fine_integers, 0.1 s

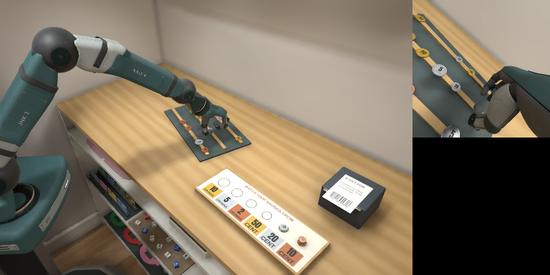R 601 340 39, 0 -1 -100, 86 52 0, 12, tips 18 28 106, 18 66 108, 7 43 74. Camera 605 -563 694, -3 80 -60, 100 0 -6
60147,34037,3858,15449,27341,-82,1205,1750,2772,10616,1786,6611,10795,666,4345,7403

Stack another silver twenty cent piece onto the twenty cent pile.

58664,37616,3041,14747,27770,37,1209,1745,2767,10616,1788,6617,10790,667,4346,7415
